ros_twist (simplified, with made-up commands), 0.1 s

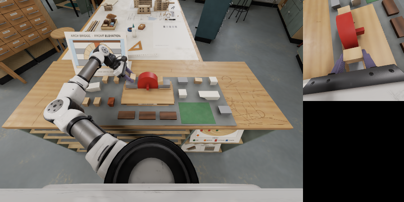R 796 124 108, -1 -63 -78, -100 2 0, 49. Base. Head 0 55. Camera 243 0 634, 57 0 -82, 0 -100 0

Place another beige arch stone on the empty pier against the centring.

twist: {linear: {x: 0.009, y: -0.012, z: -0.026}, angular: {x: 0.00, y: 0.00, z: 0.00}}
gripper: {position: 0.040}
cmd_vel: {linear: {x: 0.000, y: 0.000}, angular: {z: 0.00}}
head: {pan: 0.00, tilt: 0.00}
